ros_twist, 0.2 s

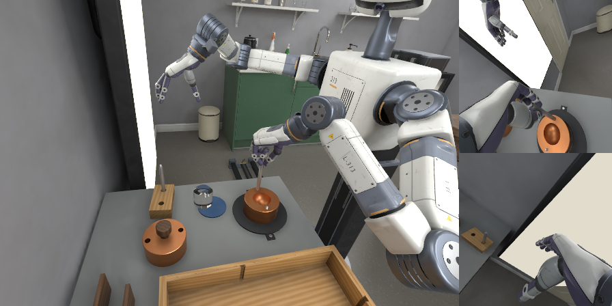R 636 -104 272, 0 0 -100, 100 0 0, 96, tips 15 -12 123, 21 106 124, 4 106 125, -13 107 122, -28 104 102. L 417 128 170, 2 -8 -100, -70 71 -7, 0, tips 16 -41 124, 24 -60 126, 6 -52 123, -10 -40 63, -21 -40 57. Camera 656 618 529, -22 -81 -54, -97 22 7

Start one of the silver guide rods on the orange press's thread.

right_twist: {linear: {x: 0.000, y: 0.000, z: 0.000}, angular: {x: 0.00, y: 0.00, z: 0.00}}
right_gripper: {position: 0.096}
right_thumb: {thumb_x: 0.000, thumb_y: 0.000, thumb_z: 0.000}
right_index: {index_x: 0.000, index_y: 0.000, index_z: 0.000}
right_middle: {middle_x: 0.000, middle_y: 0.000, middle_z: 0.000}
right_ring: {ring_x: 0.000, ring_y: 0.000, ring_z: 0.000}
right_little: {little_x: 0.000, little_y: 0.000, little_z: 0.000}
left_twist: {linear: {x: 0.009, y: 0.000, z: -0.001}, angular: {x: -0.02, y: 0.02, z: -1.77}}
left_gripper: {position: 0.000}
left_thumb: {thumb_x: 0.003, thumb_y: -0.013, thumb_z: -0.007}
left_index: {index_x: 0.001, index_y: 0.005, index_z: -0.003}
left_middle: {middle_x: 0.000, middle_y: 0.005, middle_z: -0.003}
left_ring: {ring_x: -0.001, ring_y: -0.001, ring_z: -0.007}
left_little: {little_x: -0.001, little_y: 0.001, little_z: -0.005}
